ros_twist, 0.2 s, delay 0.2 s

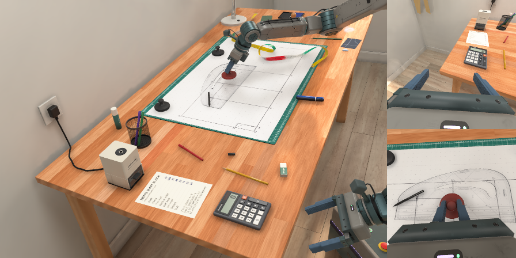R 560 -673 86, 38 -33 -87, -66 -75 0, 25. L 700 250 97, 79 -37 -50, -45 -89 -5, 110. Camera 1068 735 832, -17 -80 -58, -95 29 -11

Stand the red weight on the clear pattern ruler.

right_twist: {linear: {x: -0.002, y: 0.000, z: 0.000}, angular: {x: 0.00, y: 0.00, z: 0.00}}
right_gripper: {position: 0.000}
left_twist: {linear: {x: 0.001, y: -0.002, z: 0.000}, angular: {x: 0.00, y: 0.00, z: 0.00}}
left_gripper: {position: 0.110}
